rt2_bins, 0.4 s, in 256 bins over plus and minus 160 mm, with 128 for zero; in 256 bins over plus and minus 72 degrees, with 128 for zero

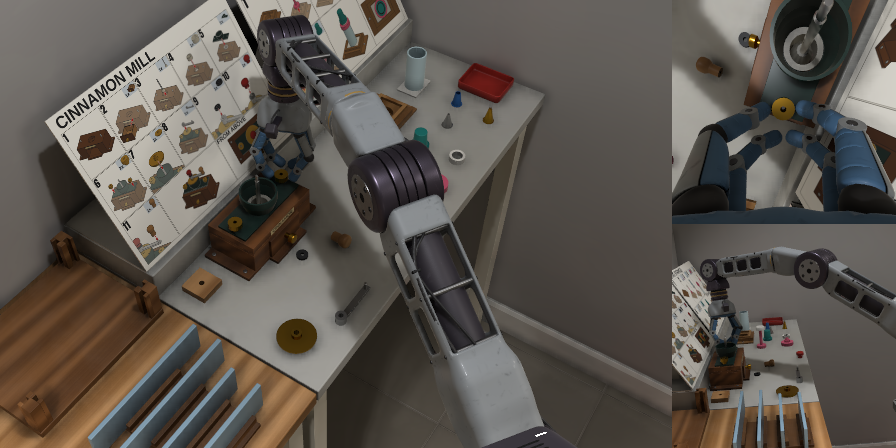R 933 -333 94, -7 19 -98, 93 36 0, 27, tips 18 -22 146, 18 21 146, -18 9 143, -18 -10 143. Camera 252 534 1194, 36 -55 -75, -83 -55 1

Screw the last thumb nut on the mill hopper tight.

0 134 133 128 128 128 180 198 128 129 129 128 128 128 128 137 131 128 120 131
